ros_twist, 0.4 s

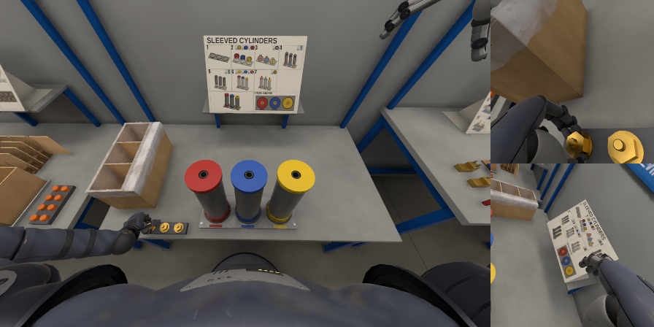R 501 -360 1368, 0 0 -100, 70 71 0, 96, tips 15 -32 111, 21 124 112, 4 125 112, -12 126 109, -30 121 88. L 314 435 739, -1 1 -100, -86 -50 0, 27, tips 15 -24 124, 24 -66 125, 6 -66 125, -10 -40 64, -21 -39 58. Base. Head 0 55. Camera 122 0 1505, 57 0 -82, 0 -100 0

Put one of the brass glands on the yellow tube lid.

right_twist: {linear: {x: 0.000, y: 0.000, z: 0.000}, angular: {x: 0.00, y: 0.00, z: 0.00}}
right_gripper: {position: 0.096}
right_thumb: {thumb_x: 0.000, thumb_y: 0.000, thumb_z: 0.000}
right_index: {index_x: 0.000, index_y: 0.000, index_z: 0.000}
right_middle: {middle_x: 0.000, middle_y: 0.000, middle_z: 0.000}
right_ring: {ring_x: 0.000, ring_y: 0.000, ring_z: 0.000}
right_little: {little_x: 0.000, little_y: 0.000, little_z: 0.000}
left_twist: {linear: {x: 0.003, y: -0.008, z: 0.137}, angular: {x: 0.00, y: -0.02, z: -0.03}}
left_gripper: {position: 0.012}
left_thumb: {thumb_x: 0.000, thumb_y: -0.004, thumb_z: 0.000}
left_index: {index_x: 0.000, index_y: 0.003, index_z: -0.001}
left_middle: {middle_x: 0.001, middle_y: 0.003, middle_z: -0.001}
left_ring: {ring_x: 0.000, ring_y: 0.000, ring_z: -0.010}
left_little: {little_x: 0.002, little_y: -0.002, little_z: -0.007}
cmd_vel: {linear: {x: 0.000, y: 0.000}, angular: {z: 0.000}}
head: {pan: 0.00, tilt: 0.00}
